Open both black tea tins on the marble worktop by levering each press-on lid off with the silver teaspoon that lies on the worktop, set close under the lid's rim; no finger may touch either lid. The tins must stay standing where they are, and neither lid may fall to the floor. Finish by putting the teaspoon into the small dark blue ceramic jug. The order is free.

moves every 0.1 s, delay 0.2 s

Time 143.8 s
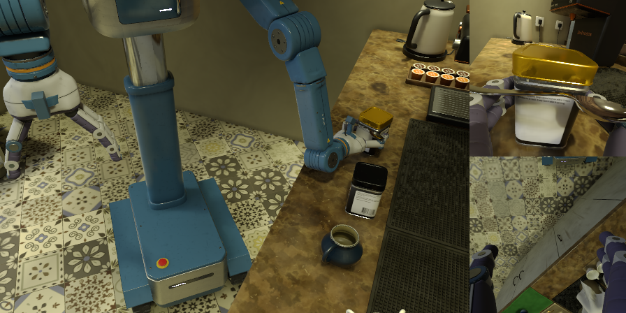C539 R434593368500600500594500534126t500425646i512574647m488574647e405509446 L599668490574510566567491426080t500550644i512453647m488452646e532588482

hold
hold
hold
hold
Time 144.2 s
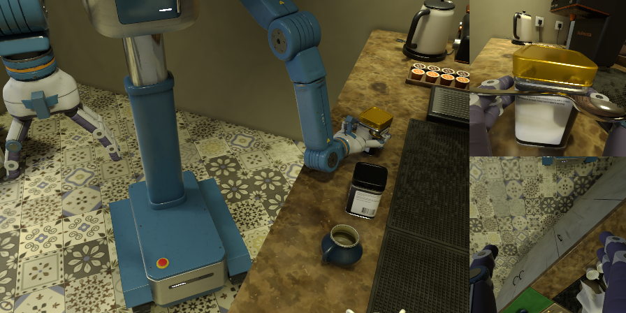C539 R434593368500600500594500534126t500425646i512574647m488574647e405509446 L599668490574510566567491426087t500553645i512449647m488449647e532587482

hold
L494497498
L488497493
L482497489
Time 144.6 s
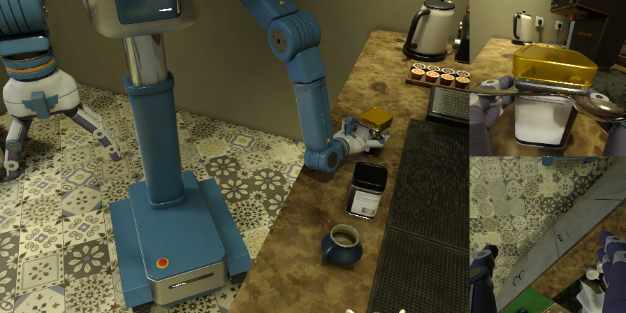C539 R434593368500600500594500534126t500425646i512574647m488574647e405509446 L598668489574510566567491426087t500553645i512449647m488449647e531587481

L479497487
L476498483500502500500
L474499481500504500500
L474500481499508501500
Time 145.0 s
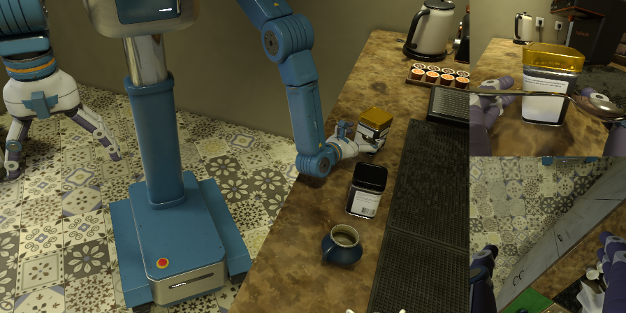C539 R434593368500600500594500534126t500425646i512574647m488574647e405509446 L590668482575510565566491425087t500553645i512449647m488449647e526588478

L474500481498512502500
L473501480498515503500
L474502481499515503500
L476504483498514504500
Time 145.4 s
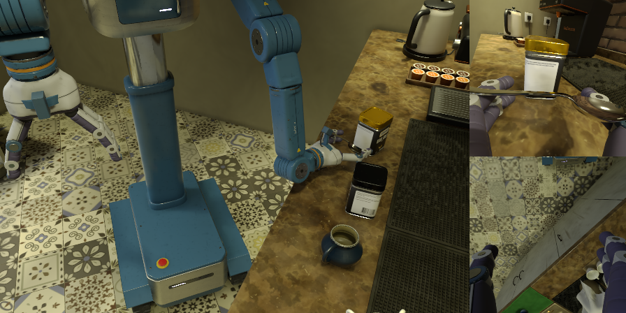C539 R434593368500600500594500534126t500425646i512574647m488574647e405509446 L578669471586514550551491415087t500553645i512449647m488449647e518585473

L480506485497513506500
L489509491497509510500
L497511497497505515500
L501511501496502518500
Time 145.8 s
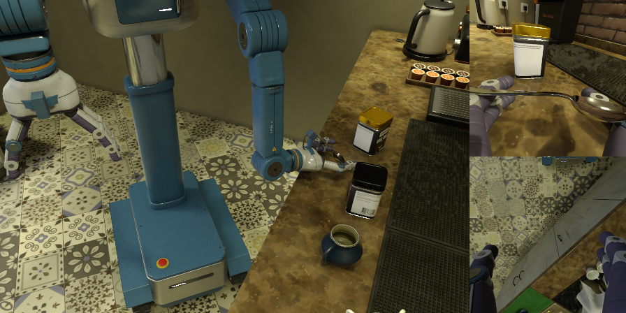C539 R434593368500600500594500534126t500425646i512574647m488574647e405509446 L572672465591523536538492408087t500553645i512449647m488449647e512580470

L502509503495501519500
L502505503496501518500
L501502503497502517500
L500500503497501514500
